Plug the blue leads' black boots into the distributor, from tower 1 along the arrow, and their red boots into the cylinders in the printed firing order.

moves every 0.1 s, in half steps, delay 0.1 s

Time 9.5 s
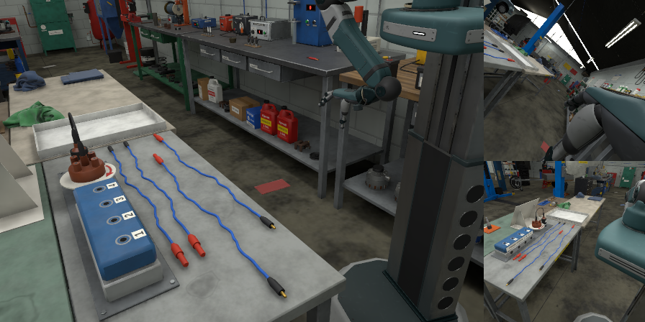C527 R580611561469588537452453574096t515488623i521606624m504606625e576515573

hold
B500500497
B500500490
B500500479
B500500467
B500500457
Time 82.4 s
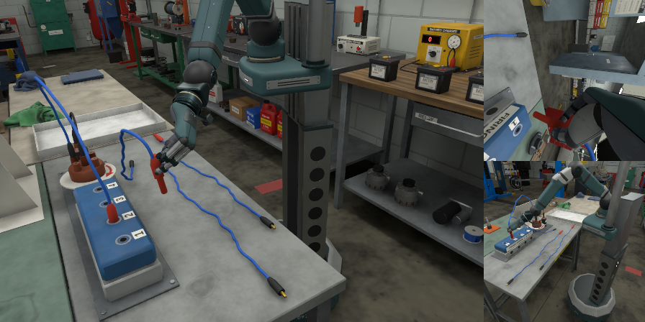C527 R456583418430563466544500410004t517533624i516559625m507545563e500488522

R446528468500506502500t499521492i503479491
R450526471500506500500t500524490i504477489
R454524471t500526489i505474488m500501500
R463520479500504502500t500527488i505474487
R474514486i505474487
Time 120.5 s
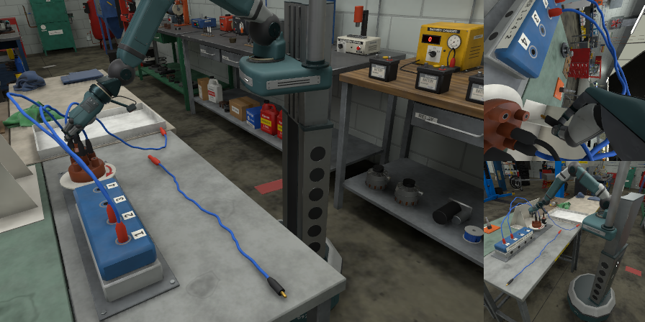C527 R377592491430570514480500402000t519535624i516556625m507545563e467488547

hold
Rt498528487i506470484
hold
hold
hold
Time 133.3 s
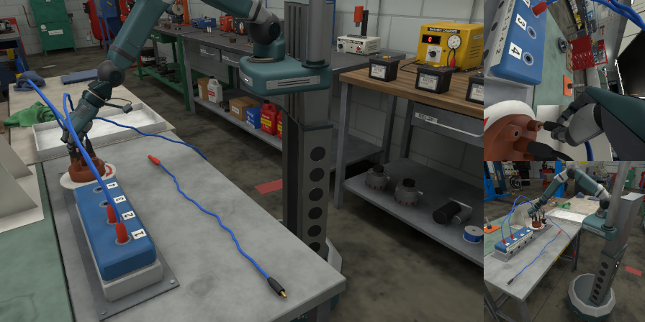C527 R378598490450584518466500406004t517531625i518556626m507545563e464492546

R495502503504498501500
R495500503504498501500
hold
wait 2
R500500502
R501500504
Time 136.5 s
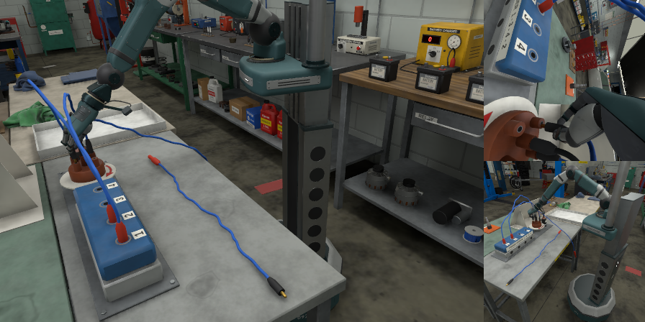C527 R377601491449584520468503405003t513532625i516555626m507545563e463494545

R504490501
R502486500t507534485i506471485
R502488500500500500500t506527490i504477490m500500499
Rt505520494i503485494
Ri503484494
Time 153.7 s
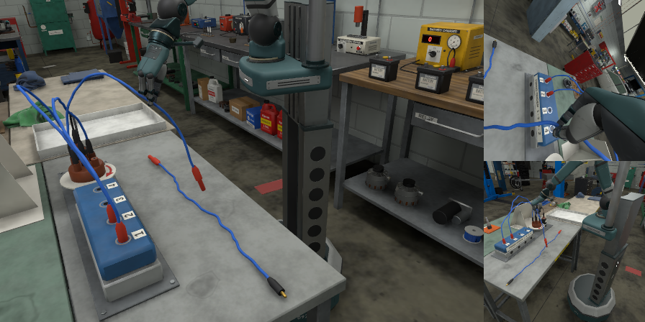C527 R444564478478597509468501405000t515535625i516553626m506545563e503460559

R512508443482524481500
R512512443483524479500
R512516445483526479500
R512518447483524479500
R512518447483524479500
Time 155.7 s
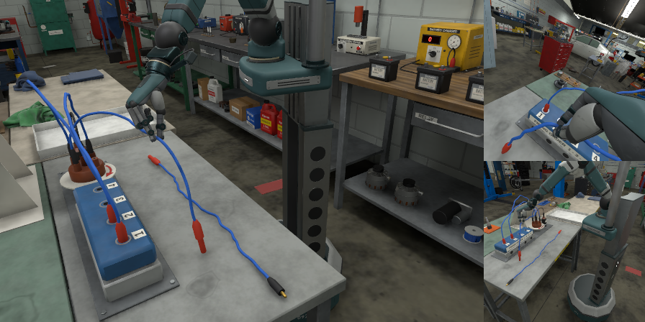C527 R452574442519594473421499439000t515535625i516553626m506545563e497473538

hold
hold
hold
hold
hold
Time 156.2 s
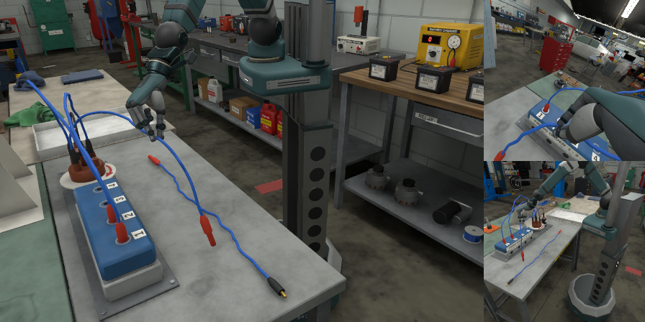C527 R452574442519594473421499439000t515535625i516553626m506545563e497473538

hold
hold
hold
hold
hold
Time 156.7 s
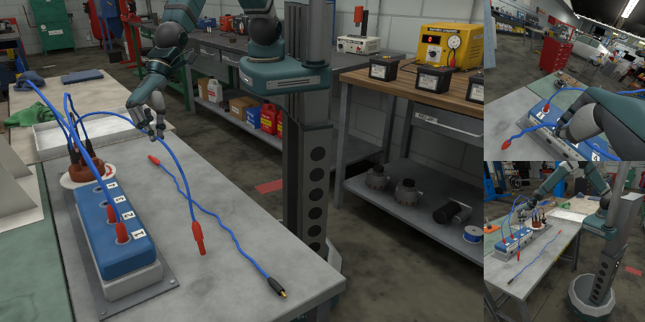C527 R452574442519594473421499439000t515535625i516553626m506545563e497473538

hold
hold
hold
hold
hold
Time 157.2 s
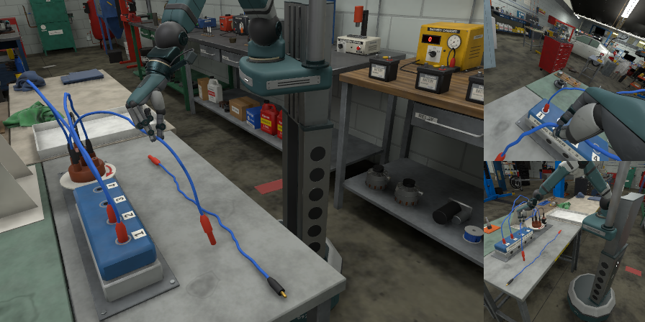C527 R452574442519594473421499439000t515535625i516553626m506545563e497473538

hold
hold
hold
hold
hold
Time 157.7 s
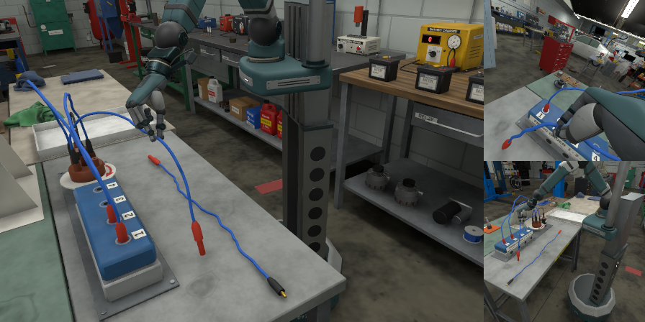C527 R452574442519594473421499439000t515535625i516553626m506545563e497473538

hold
hold
hold
hold
hold
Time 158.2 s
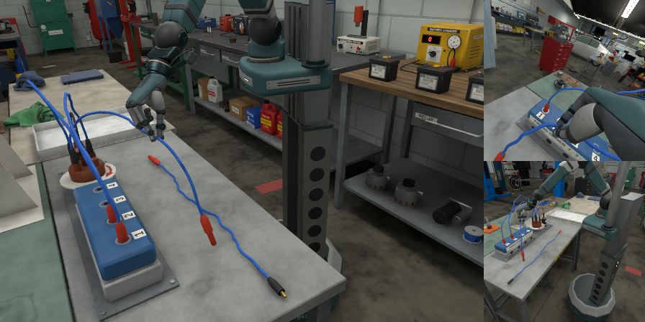C527 R452574442519594473421499439000t515535625i516553626m506545563e497473538

hold
hold
hold
hold
hold
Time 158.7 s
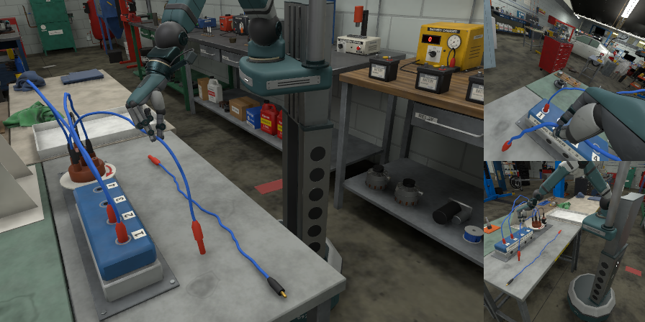C527 R452574442519594473421499439000t515535625i516553626m506545563e497473538

hold
hold
hold
hold
hold
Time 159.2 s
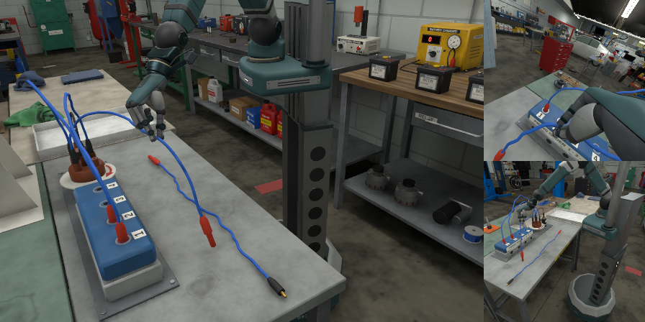C527 R452574442519594473421499439000t515535625i516553626m506545563e497473538

hold
hold
hold
hold
hold
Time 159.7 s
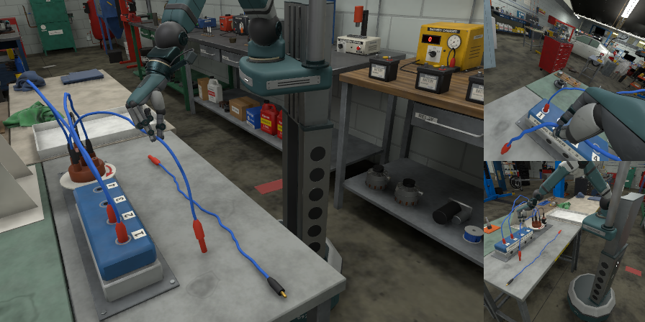C527 R452574442519594473421499439000t515535625i516553626m506545563e497473538

hold
hold
hold
hold
hold
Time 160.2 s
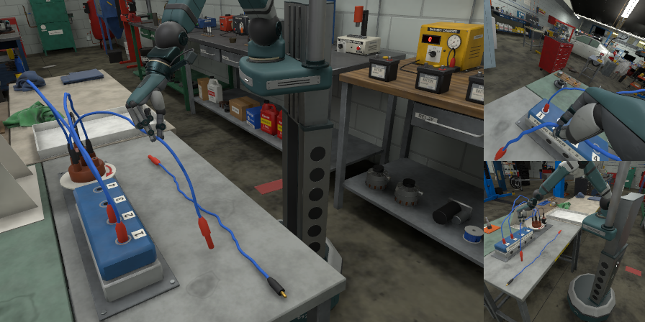C527 R452574442519594473421499439000t515535625i516553626m506545563e497473538

hold
hold
hold
hold
hold
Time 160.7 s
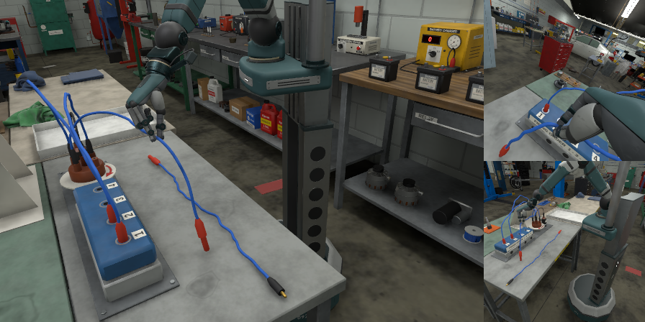C527 R452574442519594473421499439000t515535625i516553626m506545563e497473538

hold
hold
hold
hold
hold
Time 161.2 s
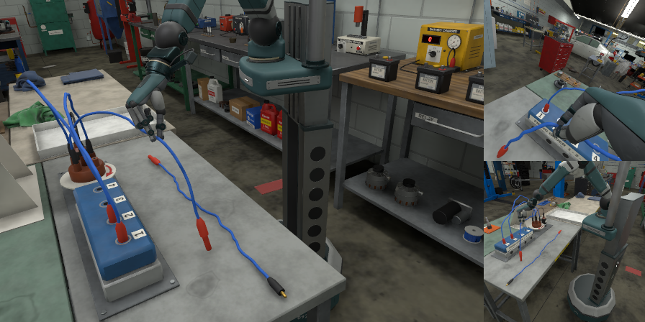C527 R452574442519594473421499439000t515535625i516553626m506545563e497473538

hold
hold
hold
hold
hold
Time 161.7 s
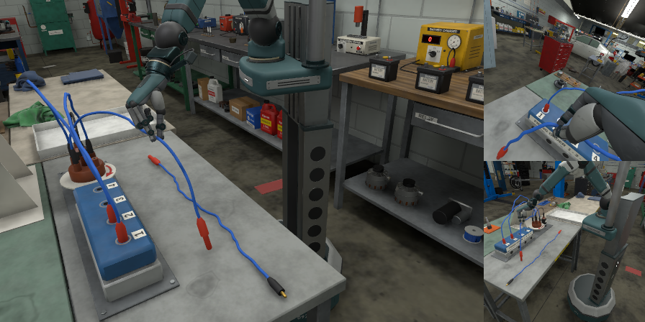C527 R452574442519594473421499439000t515535625i516553626m506545563e497473538

hold
hold
R499500496498504498500
R497498493495508493500
R493498489492516489500
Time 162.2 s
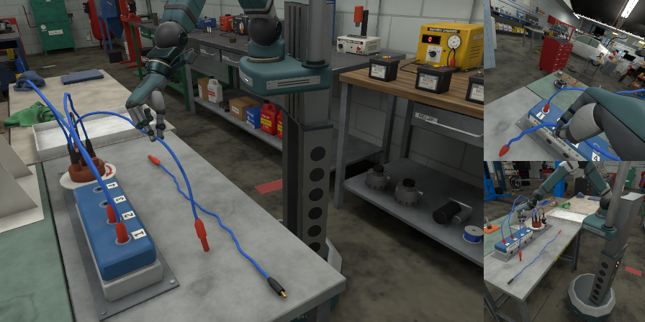C527 R452574442519594473421499439000t515535625i516553626m506545563e496473538

R490498486490520484500
R488500482488524482500
R488502482487526480500
R488500482487526480500
R490502484488524482500
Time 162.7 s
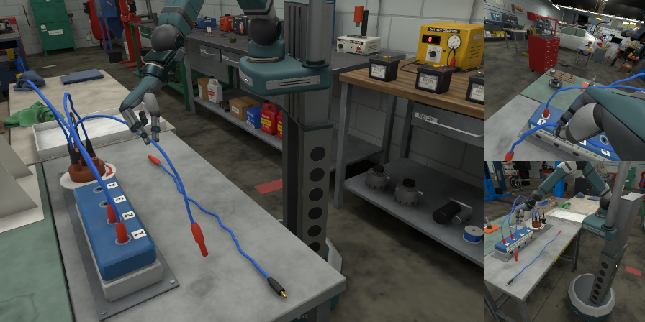C527 R450574438526589461412505454000t515535625i516553626m506545563e495475536

R493516491492516489500
R494530499495508495500
R492544513500500500500
R492552529505494507500
R489548547510488512500
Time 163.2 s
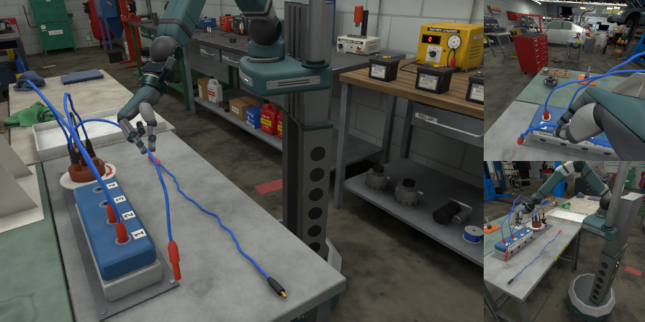C527 R447580436528583451407512467000t515535625i516553626m506545563e493479533

R490546559514484514500
R489546563514484516500
R489550563514484514500
R490554557514484514500
R495560550512484512500
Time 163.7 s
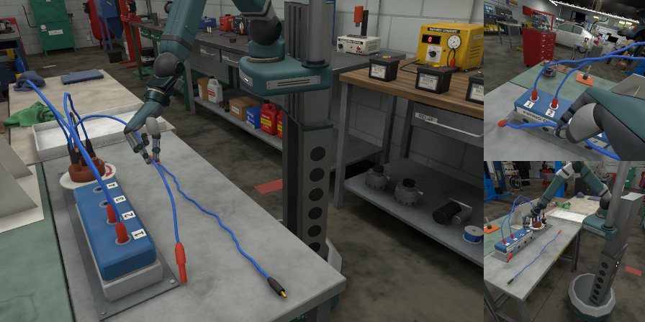C527 R444593451522591465411505455000t515535625i516553626m506545563e489480534

R498566540511488510500
R500570528507490507500
R504572517505492507500
R507572507503494505500
R511568495502494502500
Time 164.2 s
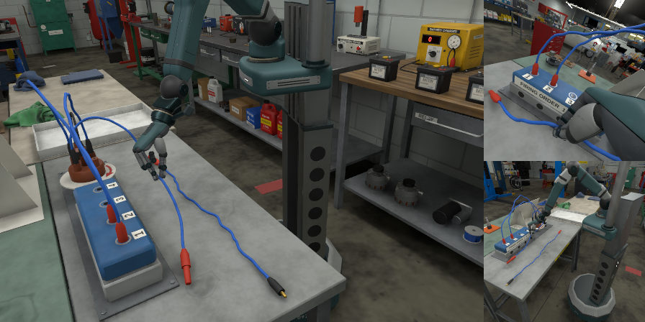C527 R444612461517595475416501446000t515535625i516553626m506545563e484487530

R512564486
R512548486498498500500
R510530489
R505516493
R503508494
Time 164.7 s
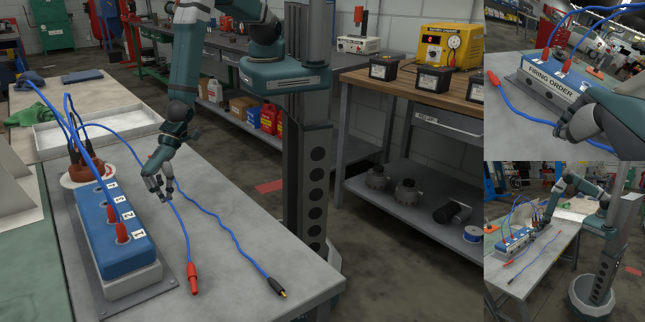C527 R447626458518596476418501443000t515535625i516553626m506545563e481499524

R500504498500500500500
hold
R500500500
hold
hold
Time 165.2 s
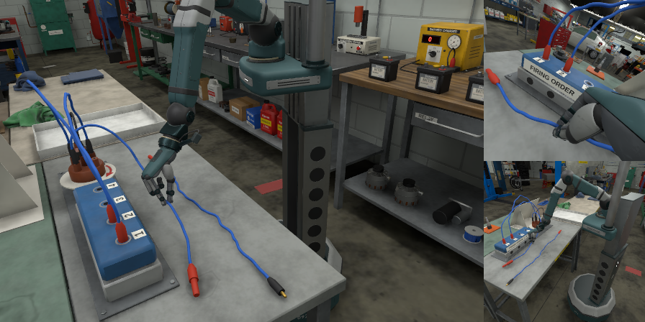C527 R447628458518595476418501443000t515535625i516553626m506545563e481500523

hold
hold
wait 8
Rt501510497i502490497m500500501
Rt501497499i500506500m500499505
Rt500483499i499522500m500498508
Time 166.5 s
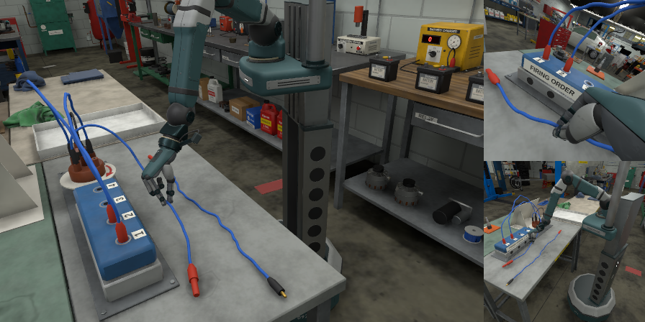C527 R447628458518595476418501443000t515535625i516553626m506545563e481500523

Rt500480499i498528500m500500506
Rt500482499i499526498m500500506
Ri500511498m500500502
Rt500497500i500502499m500500504
hold
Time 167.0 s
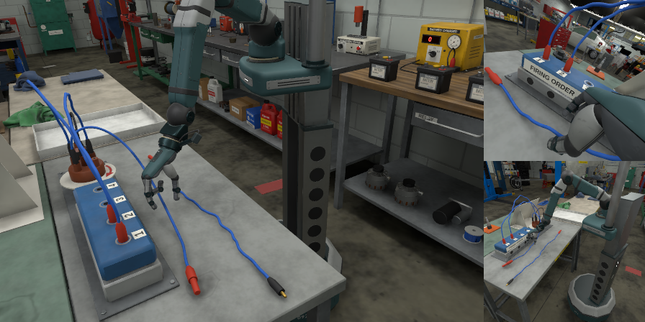C527 R447628458518595476418501443032t515515624i515581625m506543572e481500523

hold
hold
hold
hold
hold
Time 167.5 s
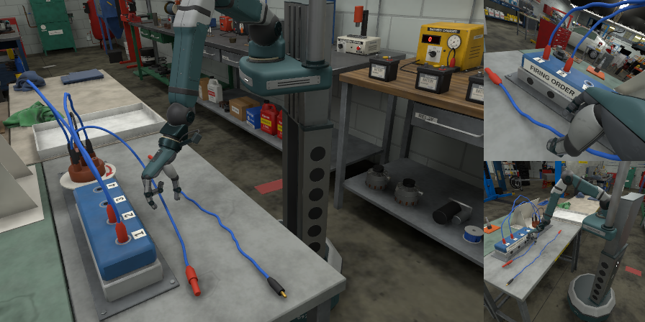C527 R447628458518595476418501443032t515514624i515579625m506544574e481500523

hold
R505490497500498500500
R509474491
R517454482498498500500
R525440467496498497500
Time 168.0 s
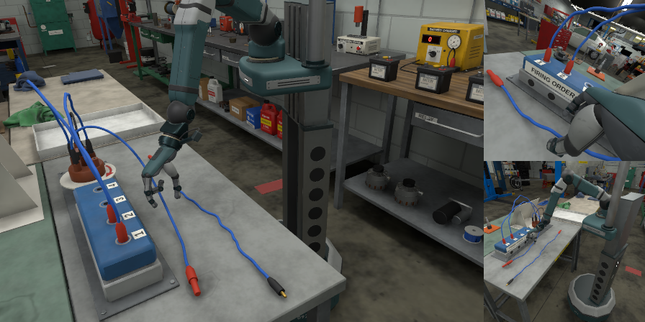C527 R448625457518595476418501442032t515514624i515579625m506544574e482498523

R533450450489502494500
R540472433479510489500
R542494421474514484500
R542508419472516482500
R541516423472516482500
